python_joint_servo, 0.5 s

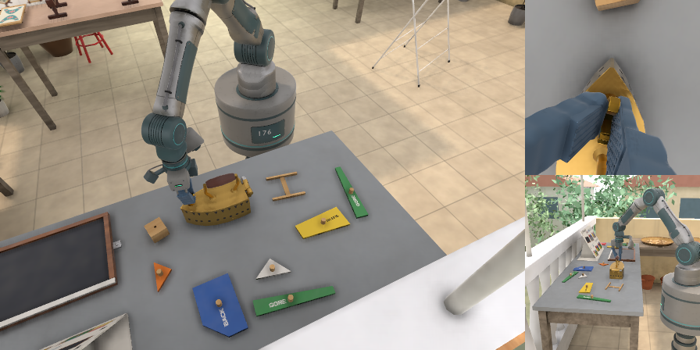R joints 37 38 94 0 49 -120, 498 -356 107, -1 0 -100, -99 13 1, 7. Torso joints 151. Base. Camera 1075 -297 793, -64 18 -75, 32 95 -4
arm.servo_j([0.651, 0.656, 1.634, -0.002, 0.857, -2.087])
arm.gripper.move(0.007)
torso.move(0.151)
base.move(0.000, 0.000, 0.000)

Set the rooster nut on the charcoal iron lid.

arm.servo_j([0.648, 0.657, 1.632, 0.005, 0.855, -1.106])
arm.gripper.move(0.000)
